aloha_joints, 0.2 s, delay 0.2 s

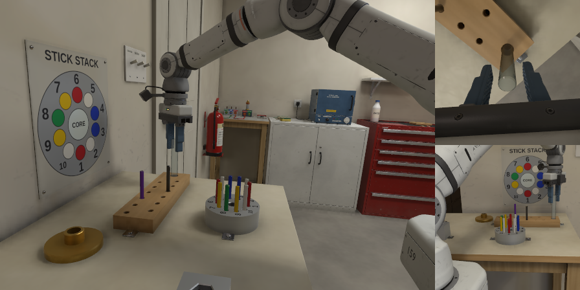R joints 21 53 59 0 69 -76, 711 -257 120, 0 0 -100, 82 -57 0, 38. Torso joints 502. Camera 398 442 283, 25 -95 -20, -96 -26 5
[0.375, 0.920, 1.025, -0.003, 1.198, -1.335, 0.34, 0.502]

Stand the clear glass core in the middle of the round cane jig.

[0.375, 0.919, 1.024, -0.003, 1.199, -1.335, 0.00, 0.502]
